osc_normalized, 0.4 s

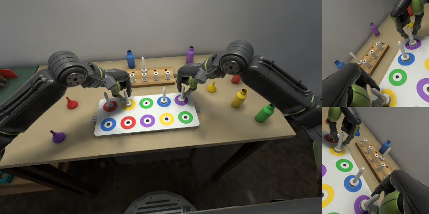R 474 -130 67, -2 12 -99, 82 58 5, 5, tips 15 33 124, 16 60 126, 7 45 63, -10 43 56, -22 42 51. L 474 78 66, -3 -13 -99, -82 57 -5, 6, tips 15 -31 124, 16 -58 126, 7 -45 63, -10 -43 56, -22 -42 50. Base. Camera 97 -8 485, 60 -6 -80, -10 -99 0

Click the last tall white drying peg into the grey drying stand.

[0.299, -0.143, 0.331, -0.118, -0.017, -0.003, 0.57, -0.001, -0.050, 0.002, -0.004, 0.056, -0.007, -0.006, -0.003, 0.058, 0.002, -0.012, 0.047, -0.001, -0.012, 0.025, 0.301, -0.108, 0.315, 0.015, 0.012, 0.001, 0.67, -0.007, 0.021, 0.007, 0.001, -0.047, -0.006, -0.006, 0.005, 0.052, 0.001, 0.012, 0.047, -0.001, 0.014, 0.048, 0.000, 0.000, 0.000]
